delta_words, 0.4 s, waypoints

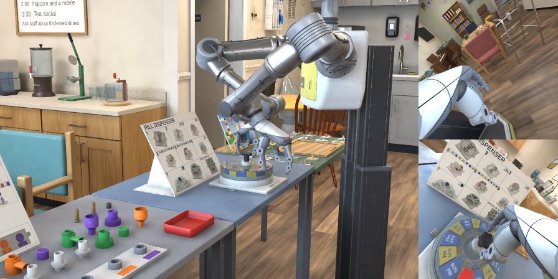R 155 471 2087, 0 100 0, -86 0 51, 29, tips 13 20 134, 16 83 135, 7 47 80, -11 43 71. L 204 397 1542, 1 100 0, -91 0 43, 35, tips 13 -15 134, 16 -86 135, 7 -47 80, -11 -43 71. Base. Camera 600, 0 20 98, 100 0 0

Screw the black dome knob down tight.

R up 1 close 24t501509500i500490500m500500499r500500499 L right 0t500500500i500500500m500499499r500500500 B500500500
